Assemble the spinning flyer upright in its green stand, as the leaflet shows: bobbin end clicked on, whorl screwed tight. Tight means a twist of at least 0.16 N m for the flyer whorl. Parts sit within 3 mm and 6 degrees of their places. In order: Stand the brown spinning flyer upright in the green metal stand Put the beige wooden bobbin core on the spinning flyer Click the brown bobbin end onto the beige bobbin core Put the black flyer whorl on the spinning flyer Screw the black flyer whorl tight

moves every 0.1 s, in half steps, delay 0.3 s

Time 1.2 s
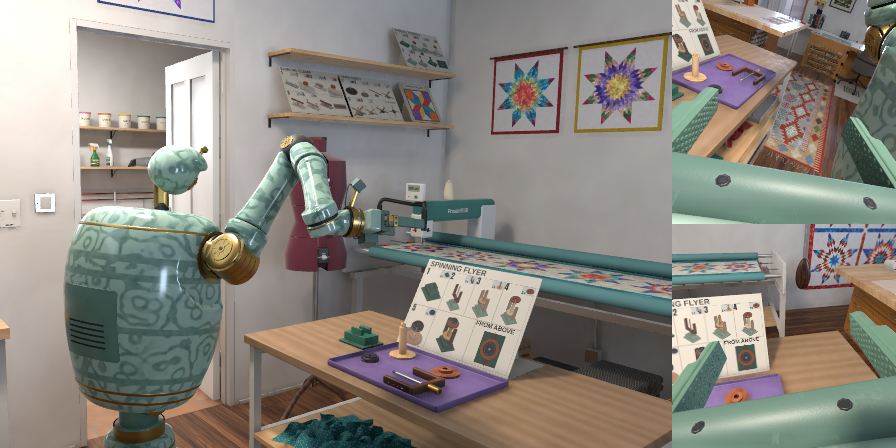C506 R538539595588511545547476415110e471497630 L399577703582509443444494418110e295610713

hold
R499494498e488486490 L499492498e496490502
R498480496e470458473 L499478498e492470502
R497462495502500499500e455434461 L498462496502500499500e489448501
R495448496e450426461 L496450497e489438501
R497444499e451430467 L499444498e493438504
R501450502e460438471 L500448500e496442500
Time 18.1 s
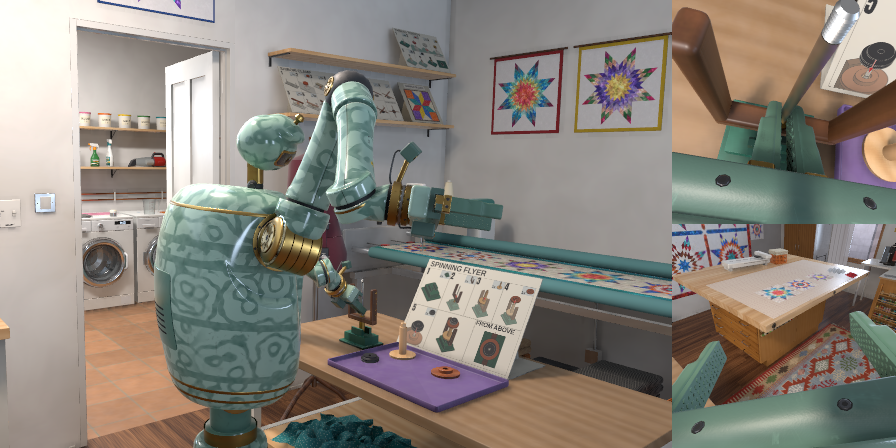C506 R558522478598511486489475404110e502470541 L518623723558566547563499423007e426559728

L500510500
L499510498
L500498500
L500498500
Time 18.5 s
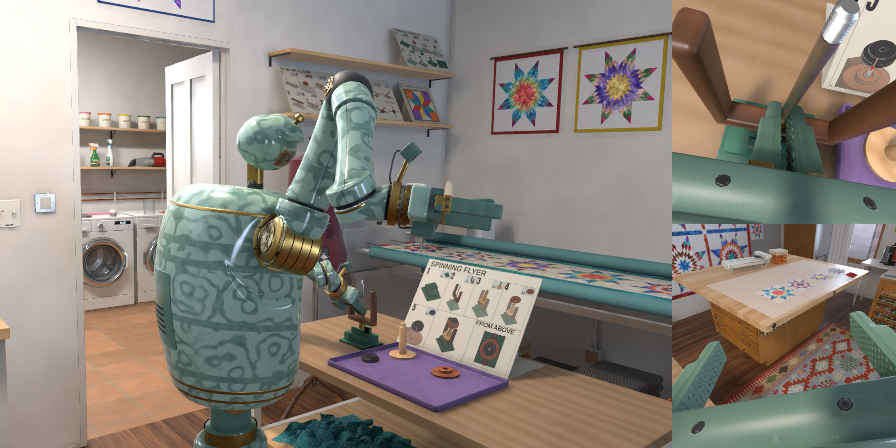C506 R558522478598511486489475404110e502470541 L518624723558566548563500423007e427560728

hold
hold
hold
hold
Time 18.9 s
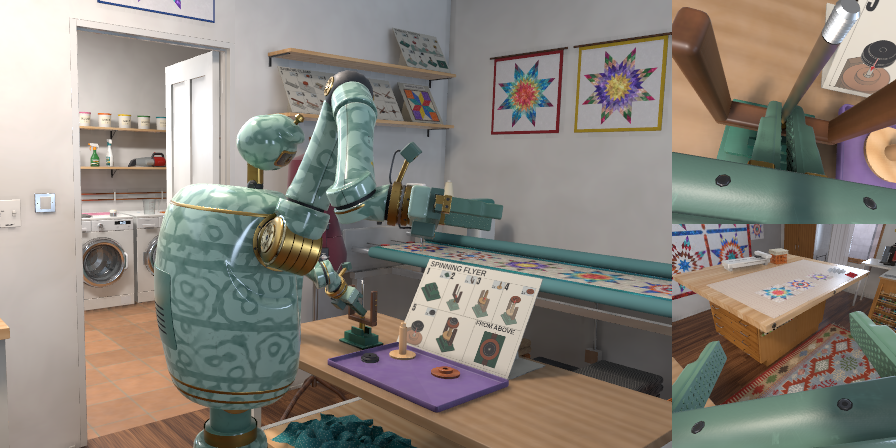C506 R558522478598511486489475404110e502470541 L519624723558566547563500423007e427560728

L499494498
L499490498
hold
hold
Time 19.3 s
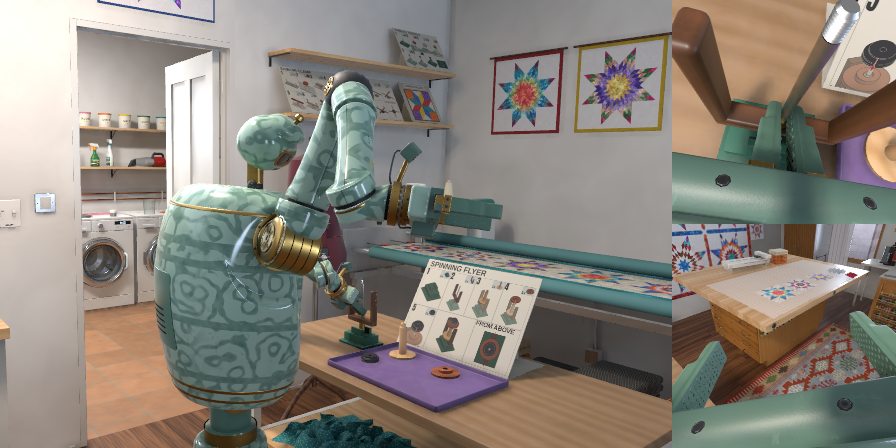C506 R558522478598511486489475404110e502470541 L518624723558566548563500423007e427560728

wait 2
L497502499
L497506499
L497508499
L499510498
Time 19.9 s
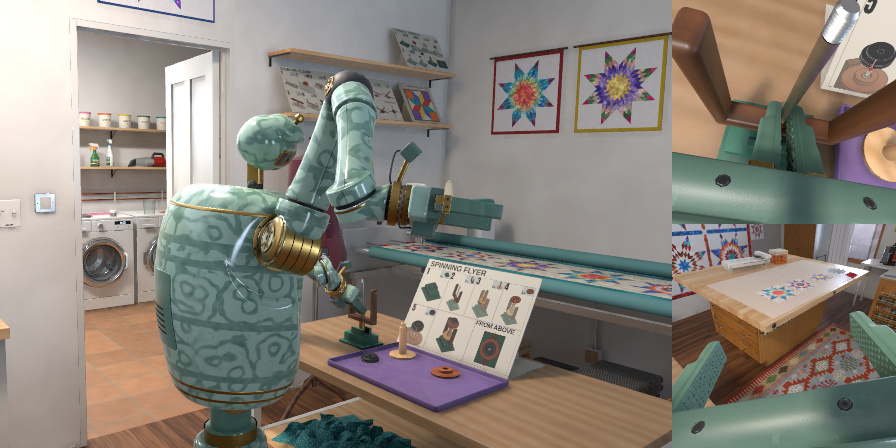C506 R558522478598511486489475404110e502470541 L518623723558566547563499423007e427560728

L499510498
L500496500
hold
hold
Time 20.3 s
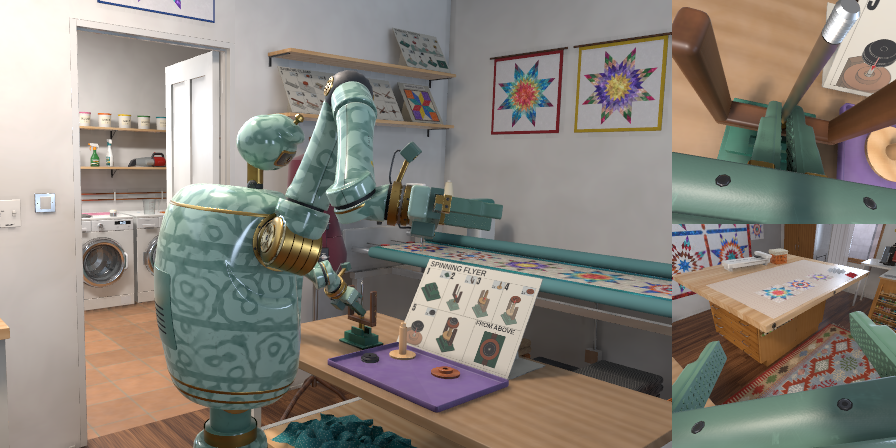C506 R558522478598511486489475404110e502470541 L518625723558566548564500423007e427560728

L499498498
hold
hold
L499494498
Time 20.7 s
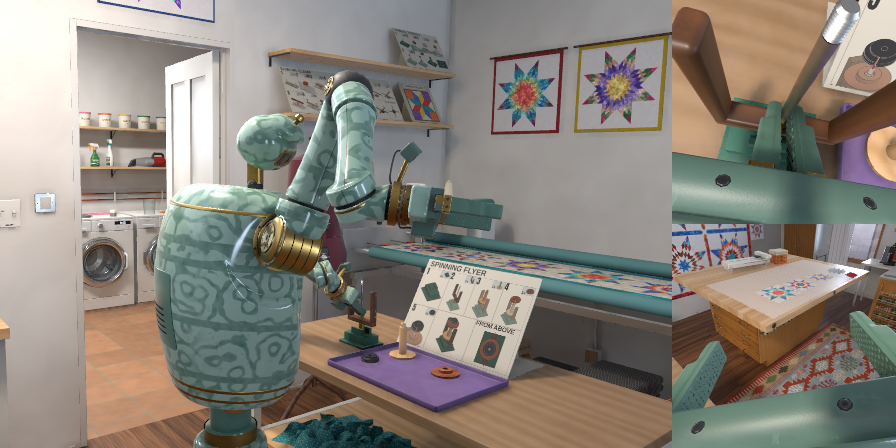C506 R558522478598511486489475404110e502470541 L518624723558566548563500423007e427560728

L499490498
L500490500
L500494500
hold
hold
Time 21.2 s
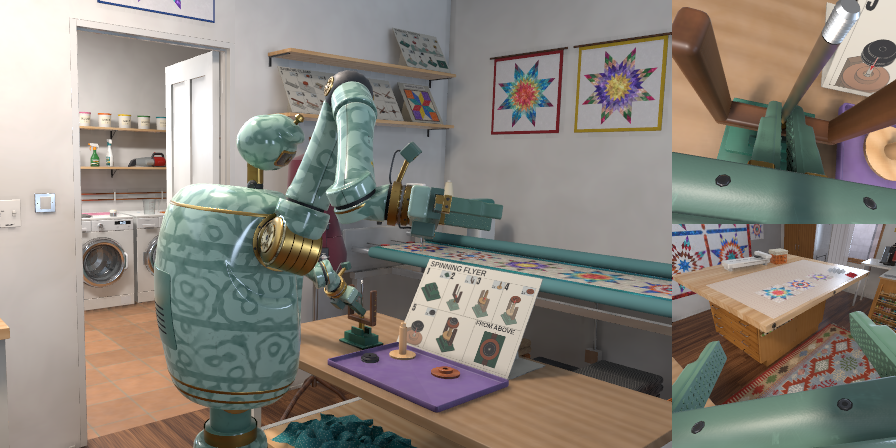C506 R558522478598511486489475404110e502470541 L518624723558566547563499423007e426560728

hold
L502502499
L502508499
L501510497
L499510498
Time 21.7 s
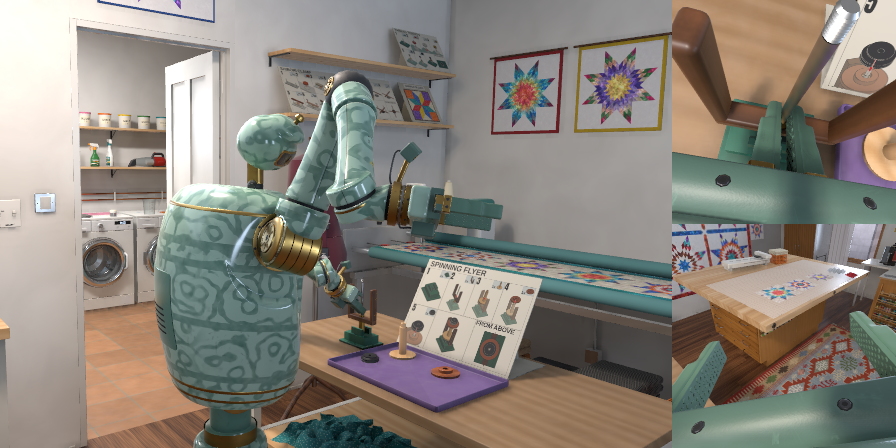C506 R558522478598511486489475404110e502470541 L518623723558566547563499423007e426560728

L499498498
hold
hold
L498500501
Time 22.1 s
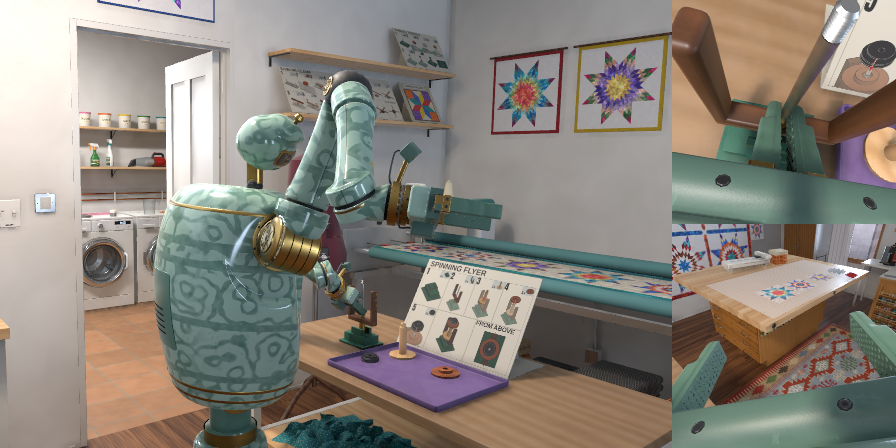C506 R558522478598511486489475404110e502470541 L518624723559565548563500423007e427561728

hold
hold
L499494498
L499490498
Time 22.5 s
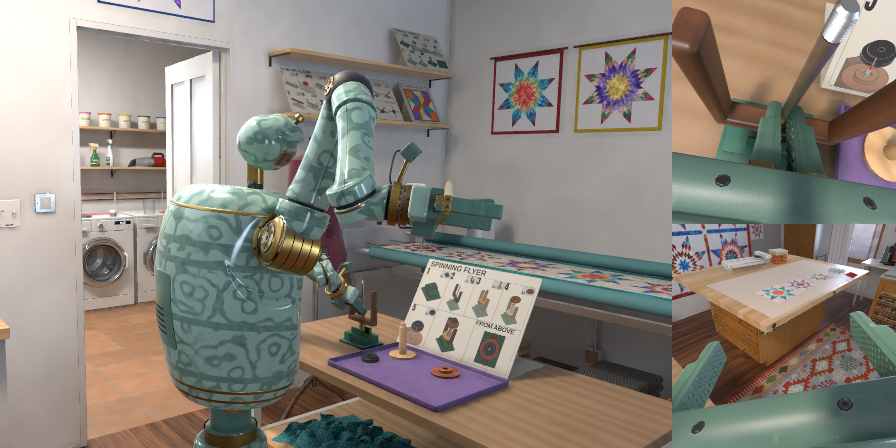C506 R558522478598511486489475404110e502470541 L519624723559566547563499423007e427560728

L500490500
hold
hold
hold
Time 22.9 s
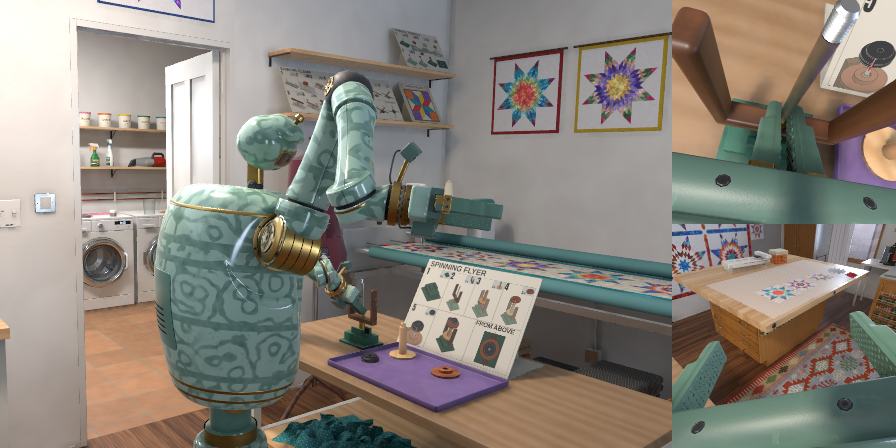C506 R558522478598511486489475404110e502470541 L518623723558566547563499423007e427560728

L498500501
L497504499
L497508499
L498510501
L498510501
L499510498
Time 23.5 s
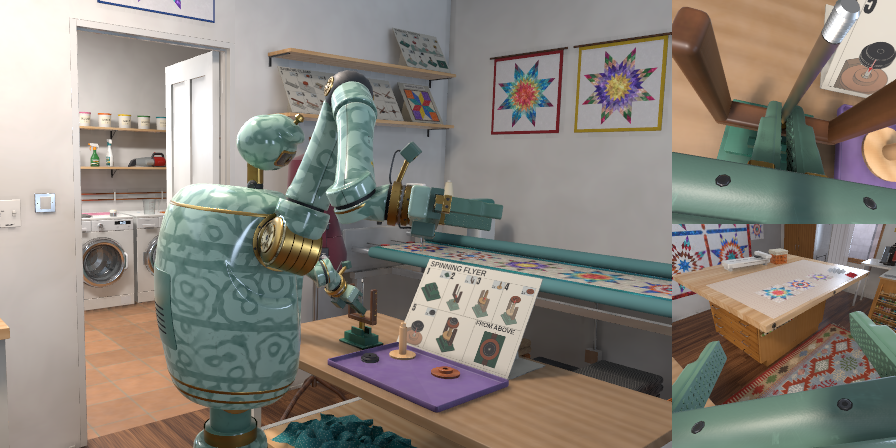C506 R558522478598511486489475404110e502470541 L518623723558566547563499423007e426560728

L501510497
L501508497
L499508498
L499508498
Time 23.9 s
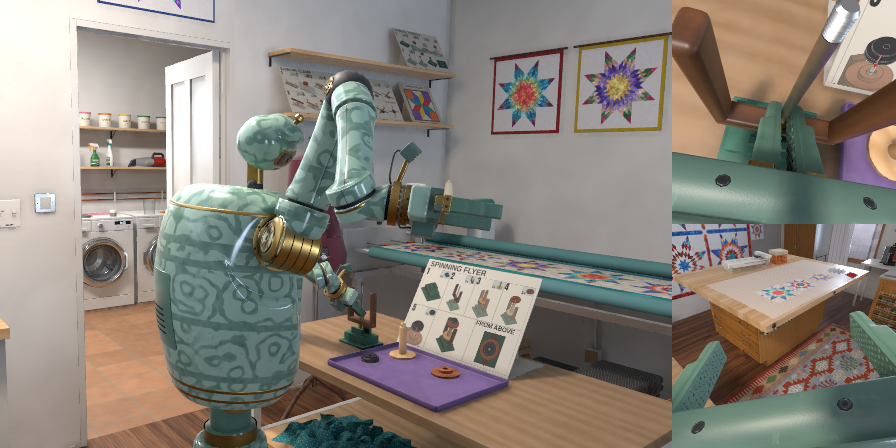C506 R558522478598511486489475404110e502470541 L518626723558566548564500423007e427561728

L500510500
L502510499
L501508497
L499508498
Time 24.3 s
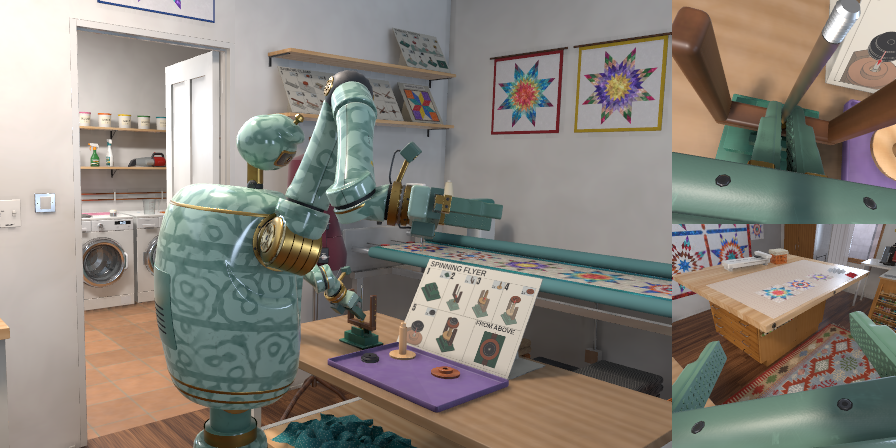C506 R558522478598511486489475404110e502470541 L518628723558566548564500423007e427562727

L499510498
L501510497
L500498500
L500498500
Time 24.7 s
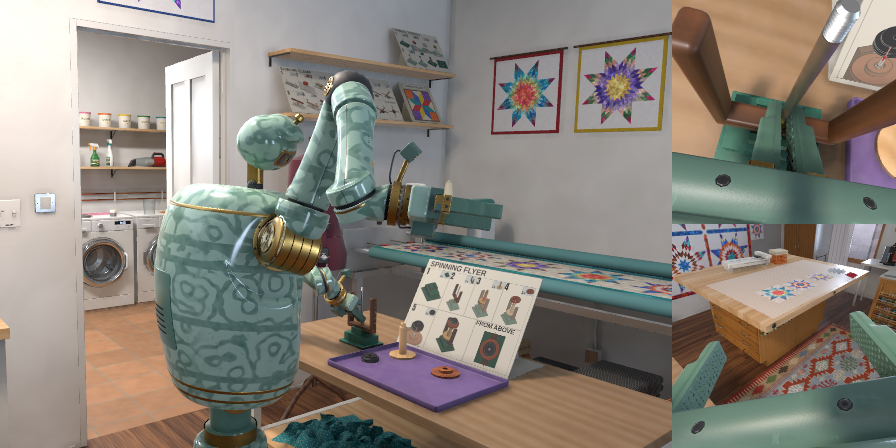C506 R558522478598511486489475404110e502470541 L518630723558566548564500423007e428563727

hold
hold
hold
hold
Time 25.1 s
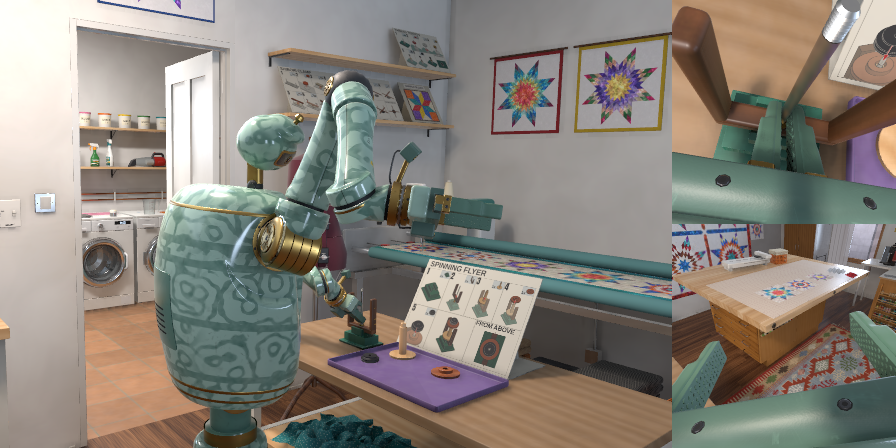C506 R558522478598511486489475404110e502470541 L518630723558566547563500423007e428563727

L501500497500500500525
hold
hold
hold
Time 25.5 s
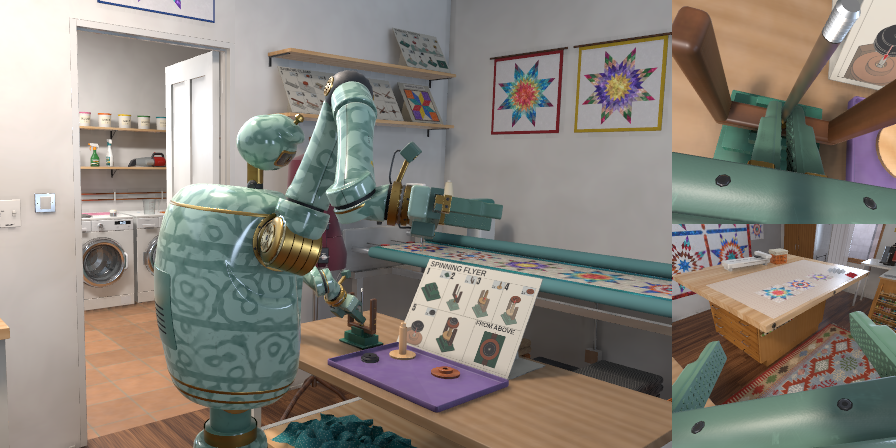C506 R558522478598511486489475404110e502470541 L518630723558566548564500423007e428563727

hold
hold
hold
L493494495
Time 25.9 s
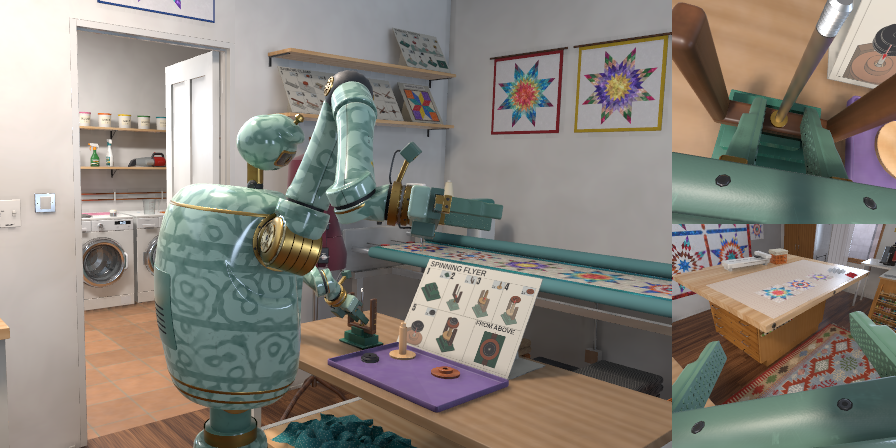C506 R558522478598511486489475404110e502470541 L518631723558566548563500423032e428563727

L485488488
L473480478
L461472469
L460462453502502499500
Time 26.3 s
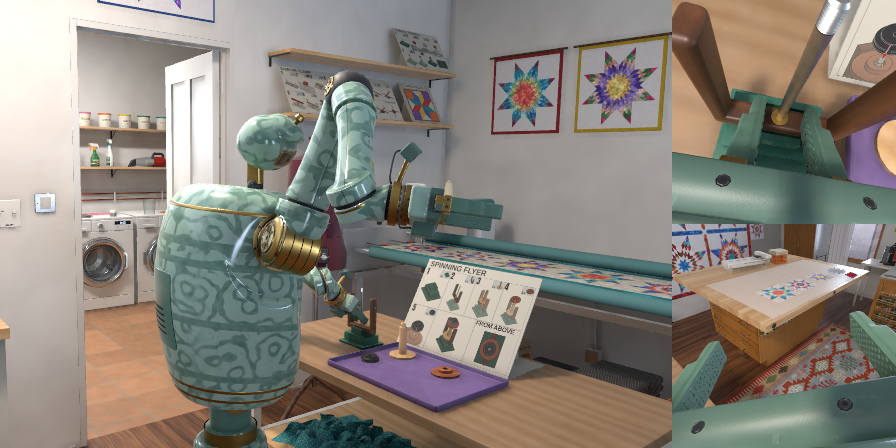C506 R558522478598511486489475404110e502470541 L517630722558566548564500423032e428563727

L473456440504504498523
L506456429506510499500
L542458424506514499500
L567462426504516500500
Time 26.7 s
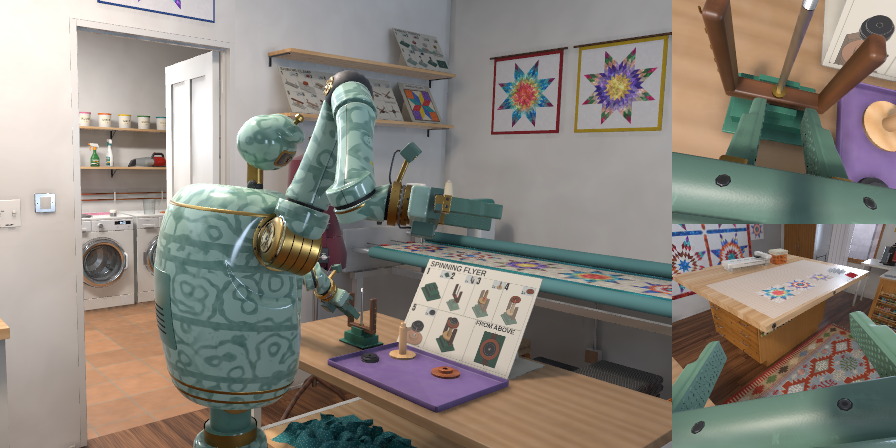C506 R558522478598511486489475404110e502470541 L510623714559565547563500422032e423562727

L577468432502518499500e581504487
L586472439500524500500
L588478445498526501500
L590488455496528502500
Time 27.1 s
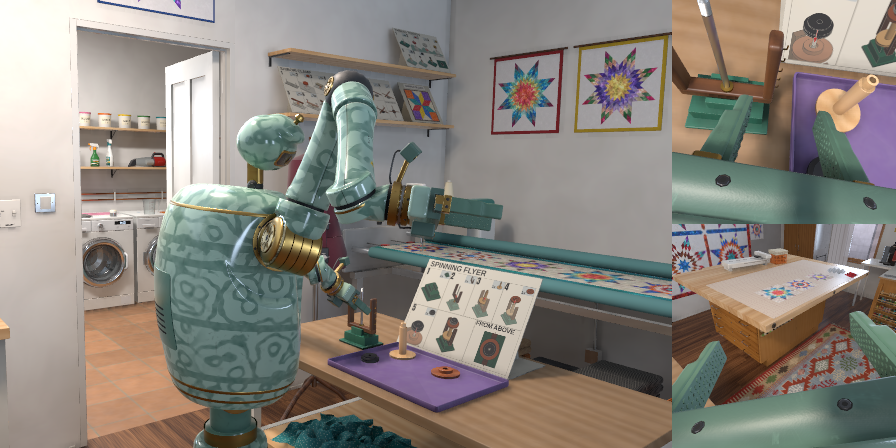C506 R558522478598511486489475404110e502470541 L519615699564563544555502416055e432564726

L582500466496528502500
L556512482496522502500
L529518491497516499500
L510514497497508499500
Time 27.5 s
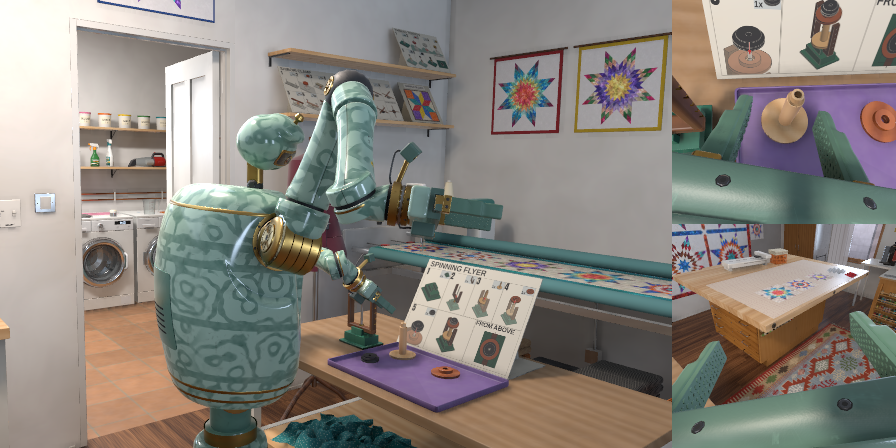C506 R558522478598511486489475404110e502470541 L536612690570564532541502409055e447563723

hold
hold
hold
L502508504
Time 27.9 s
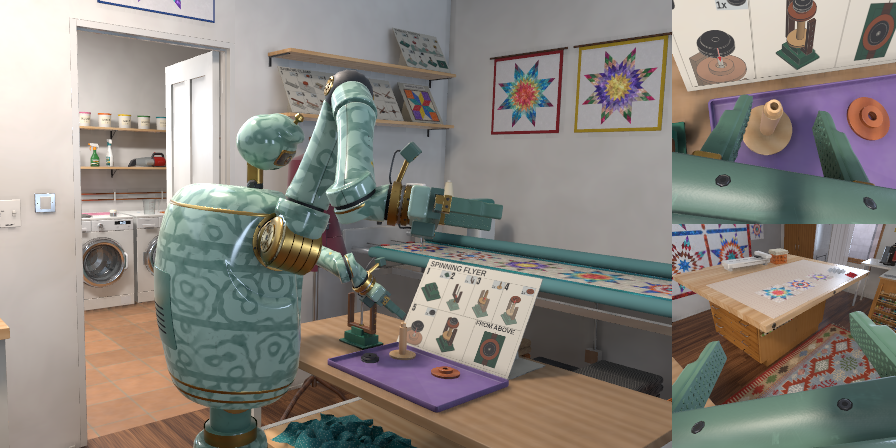C506 R558522478598511486489475404110e502470541 L544615687572565523530500404055e451563722

L506518508
L513534511
L518546513
L520550512
L517544511
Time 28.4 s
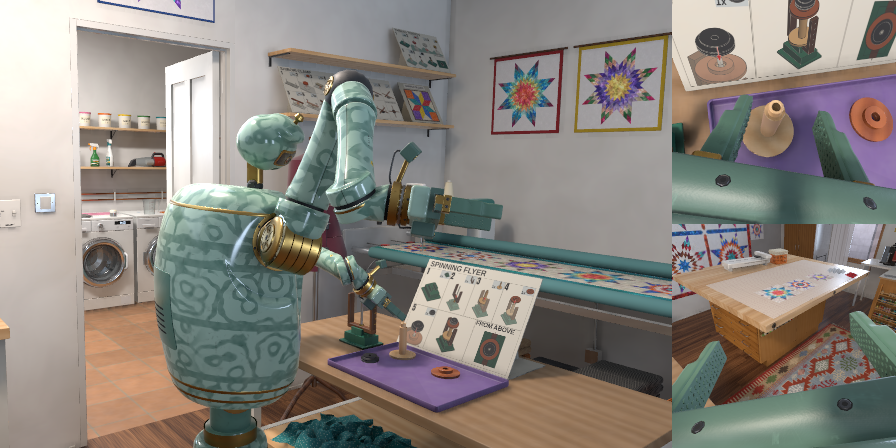C506 R558522478598511486489475404110e502470541 L545617688572565523530500404055e451564721

L515540508
L513532504
L508524503
L505514502
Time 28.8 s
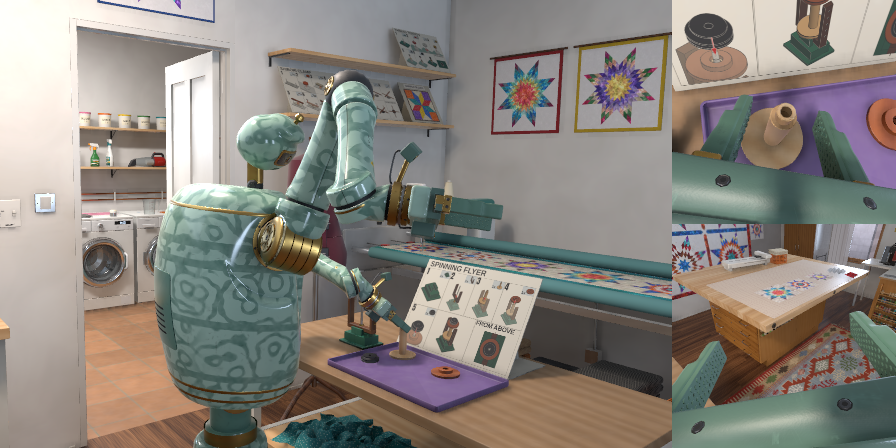C506 R558522478598511486489475404110e502470541 L549627691572565523530500404055e453568719

hold
hold
hold
L500500500500500500460
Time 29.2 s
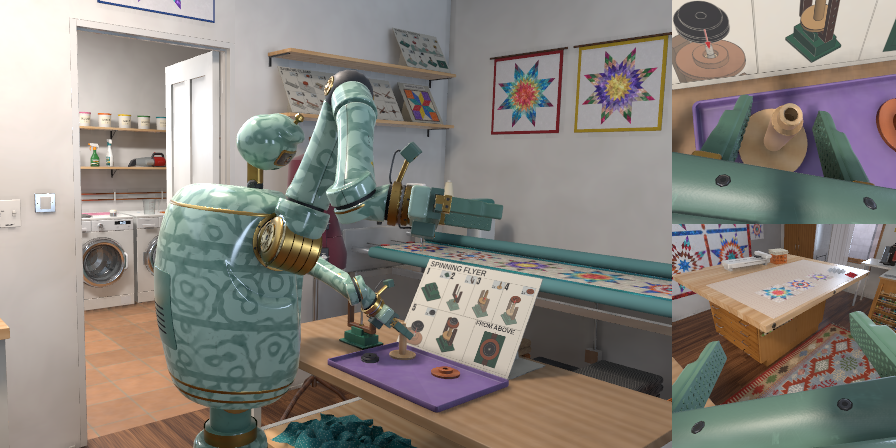C506 R558522478598511486489475404110e502470541 L551632691572565523530500404055e455571717

L500500500500500500460
L499500498500500500460
L497498499500500500478
hold
hold
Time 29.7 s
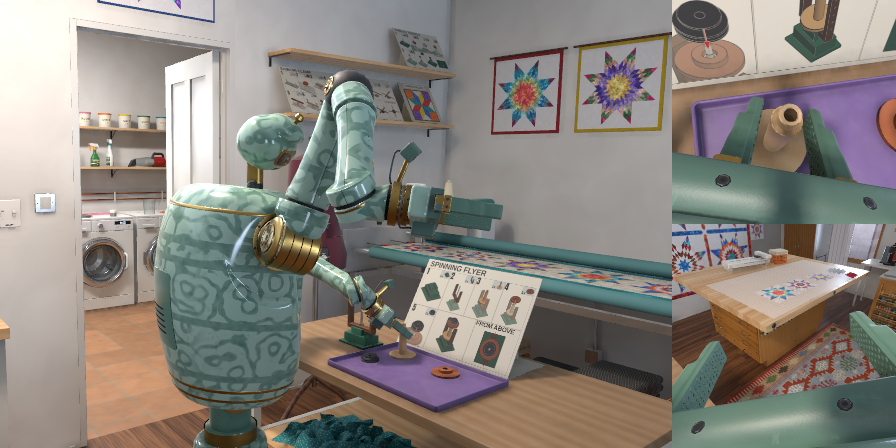C506 R558522478598511486489475404110e502470541 L551632691572565522530500404022e455571717

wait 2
L500490500
L500478500
L500456500499500498500
L498436501498498496500
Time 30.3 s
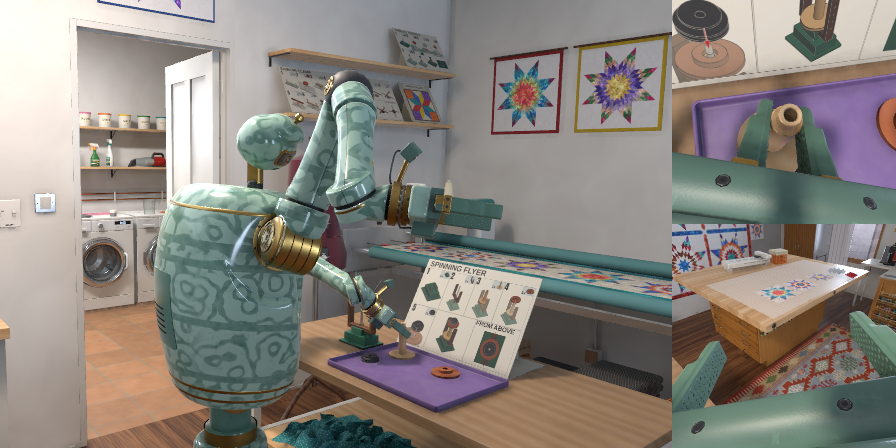C506 R558522478598511486489475404110e502470541 L551632691572565522530500404021e455571717

L496416505497494495500
L489402510494490492500e486456521
L482400516494486492500
L473402521495484496500
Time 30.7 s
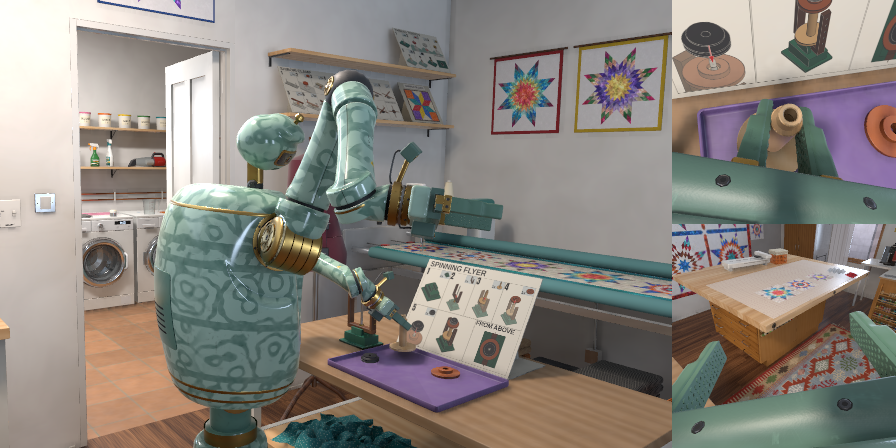C506 R558522478598511486489475404110e502470541 L551624691573565522530499405021e454567719

L463406528496482497500
L454412538498480501500
L444422548502478504500
L437434553503476505500
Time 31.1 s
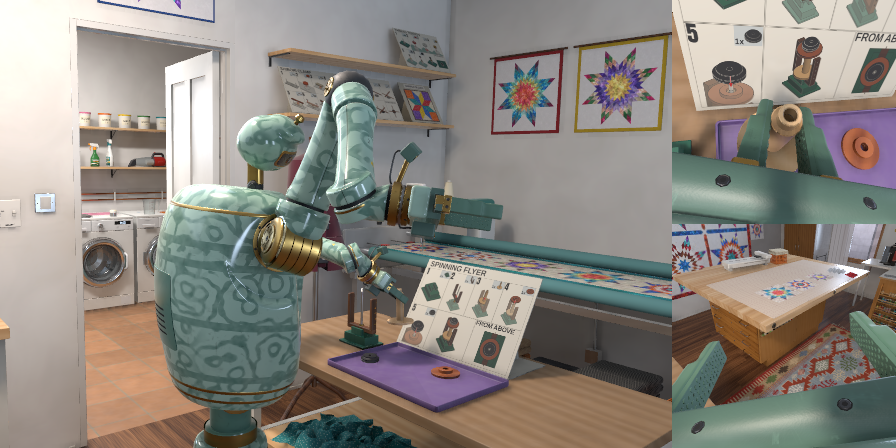C506 R558522478598511486489475404110e502470542 L547604694574562526538494408021e450558723

L432452556504476507500
L433468553506476511500
L447486541505482509500
L467500527504486507500
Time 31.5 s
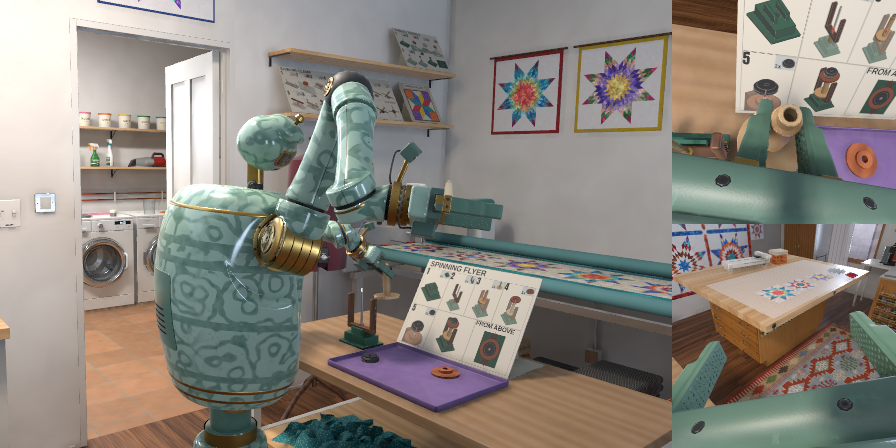C506 R558522478598511486489475404110e502470542 L536587703568563537551495414021e441550727

L484504513
L496502505
hold
hold
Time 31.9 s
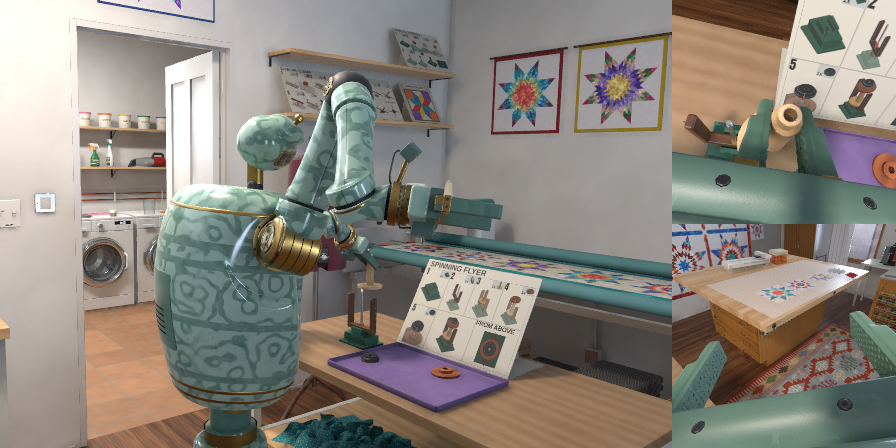C506 R558522478598511486489475404110e502470542 L525584712559565547562500422021e434547729

L497500508
L494500519
L489500535
L484500547
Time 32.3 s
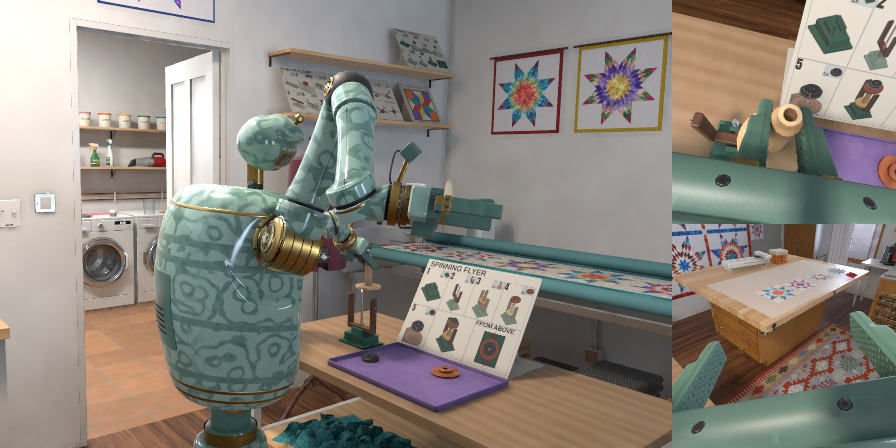C506 R558522478598511486489475404110e502470542 L525584712558565548563501422021e434547729

L484502551
L486506546
L490508528
L495508512
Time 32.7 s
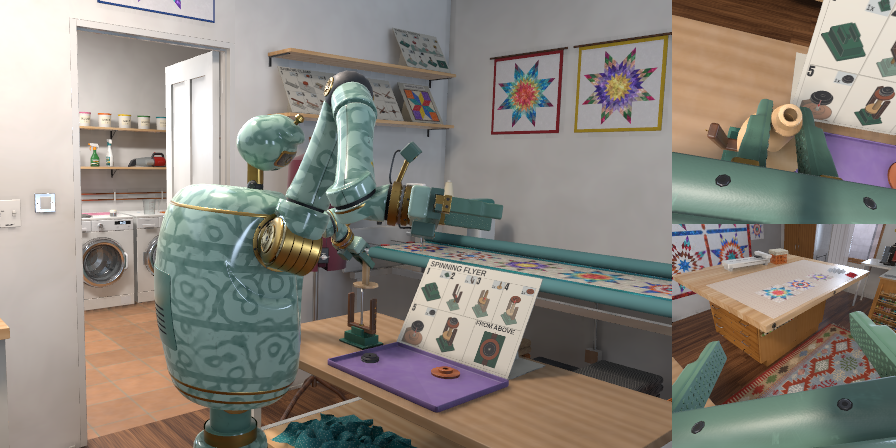C506 R558522478598511486489475404110e502470542 L522584720558566548563501422021e428547729

L499506503
hold
L499500498
hold
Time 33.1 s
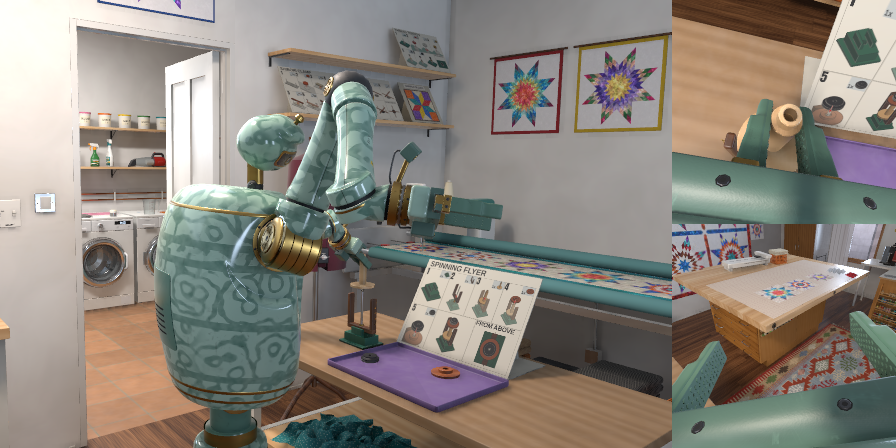C506 R558522478598511486489475404110e502470542 L521586725558565548563501422021e423548730

hold
L499502498
L499508498
L499510498
L500510500
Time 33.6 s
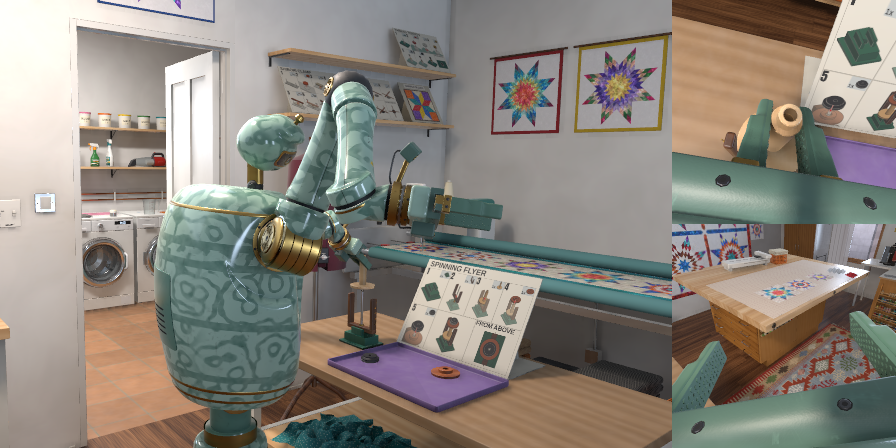C506 R558522478598511486489475404110e502470542 L521586725558565548563501422021e423548730

L500508500
L498508501
L498508501
L499510498
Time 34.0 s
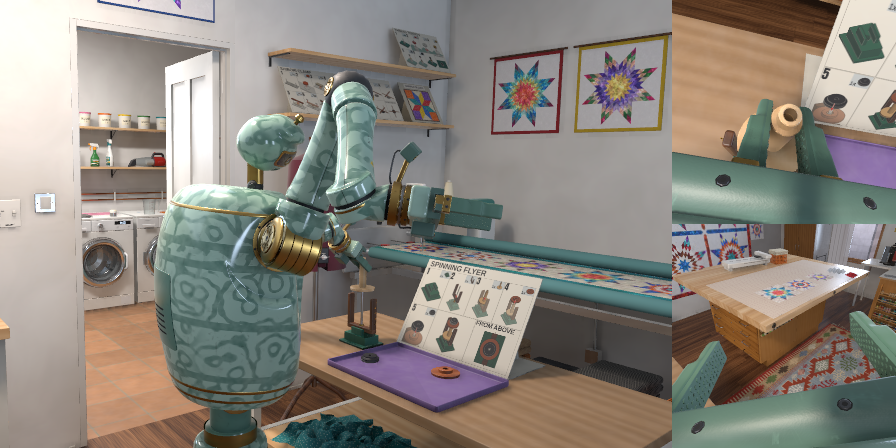C506 R558522478598511486489475404110e502470542 L521589725558566548563501422021e423548729

L499510498
L500508500
L500504500
hold
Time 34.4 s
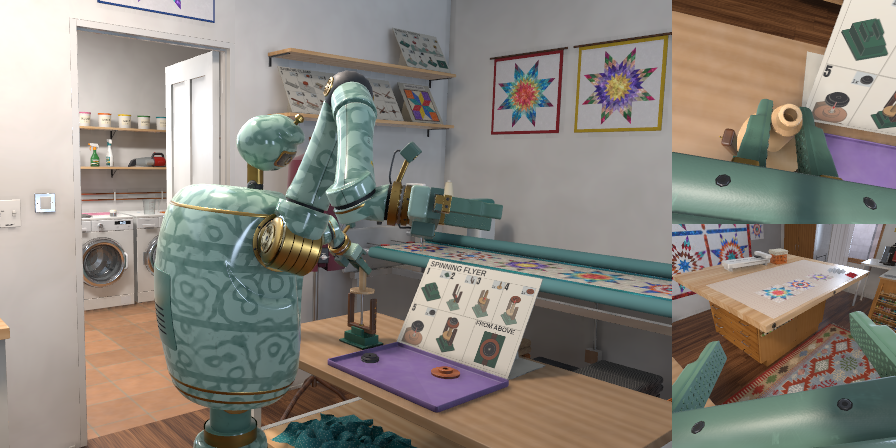C506 R558522478598511486489475404110e502470542 L521591725558566548563501422021e423549729

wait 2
L498508501
L498518501
L500536500e506504499
L500550500
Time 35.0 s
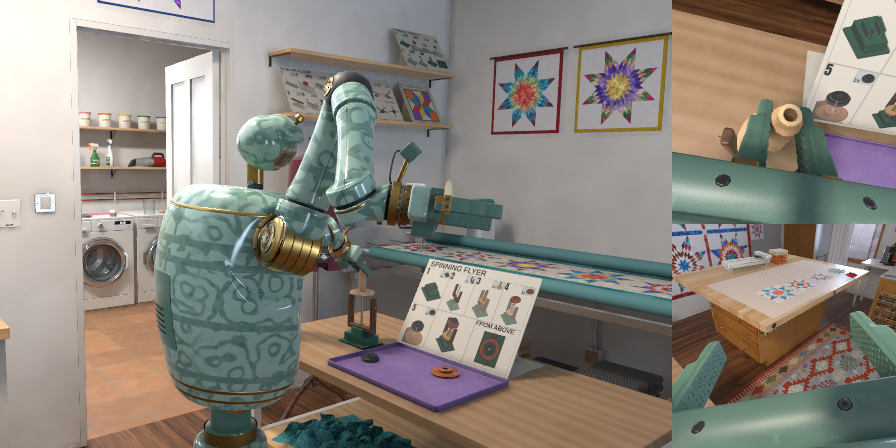C506 R558522478598511486489475404110e502470542 L521592725558565548563501422021e423550729

L500558500
L497564499
L499562498
L499562498
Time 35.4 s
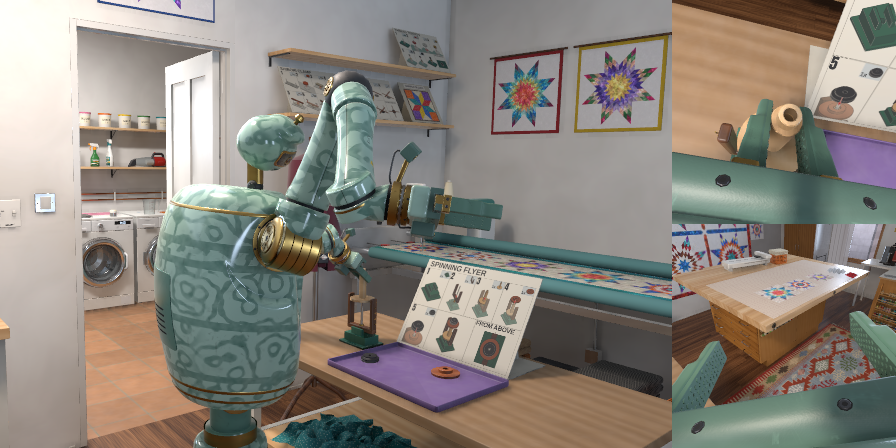C506 R558522478598511486489475404110e502470542 L521598725558565548563501422021e424551729

L500550500
L500534500
L497518499
L497510499
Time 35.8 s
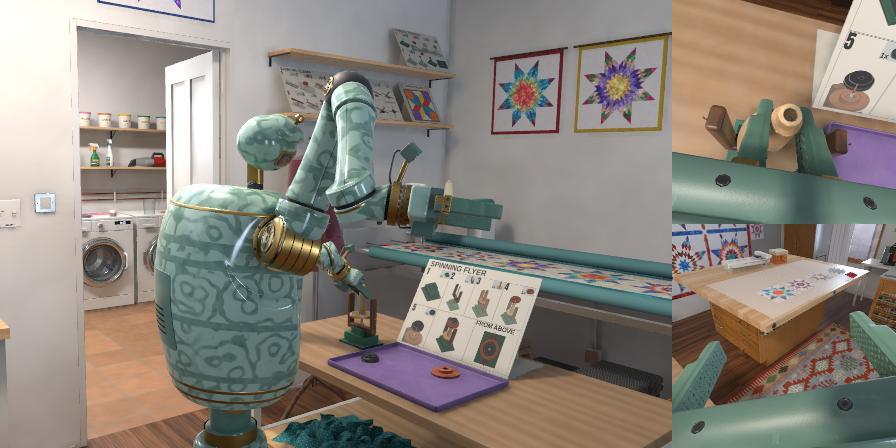C506 R558522478598511486489475404110e502470542 L521612725558566548563501422021e426556729

hold
hold
hold
L500502500500500500518
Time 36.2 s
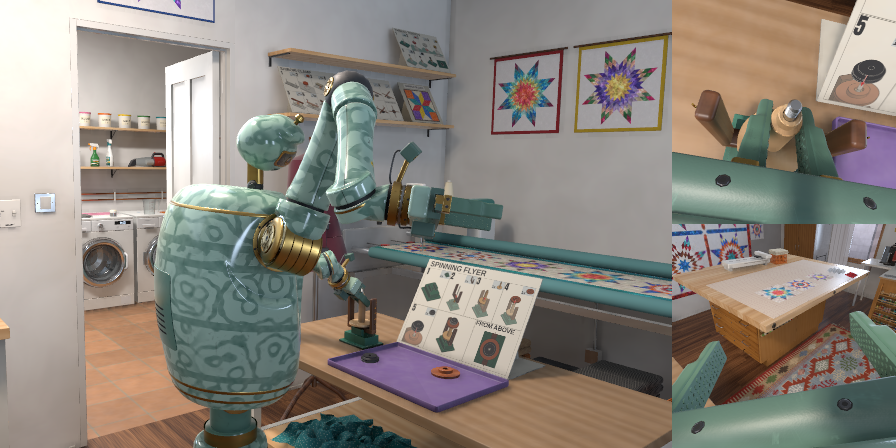C506 R558522478598511486489475404110e502470542 L521617725558565548563501422021e426558728

hold
hold
hold
hold
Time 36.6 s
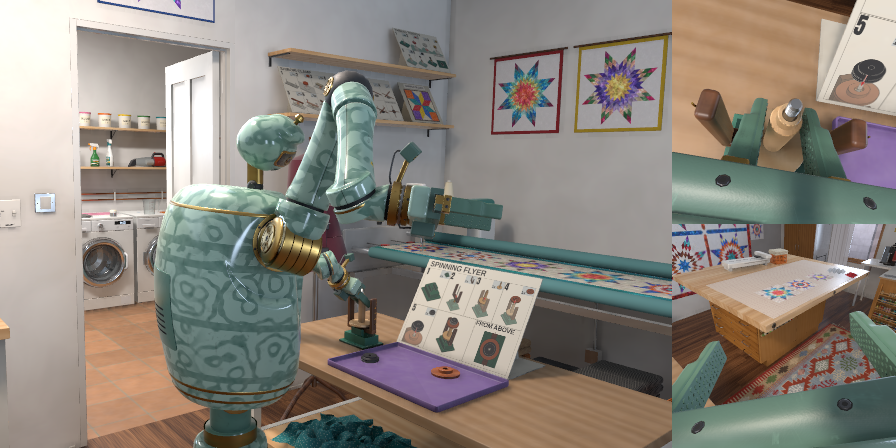C506 R558522478598511486489475404110e502470542 L520617725558565548563501422039e426558728

hold
L494490497
L485480490
L473464478
L464454467
L472450447500506500500
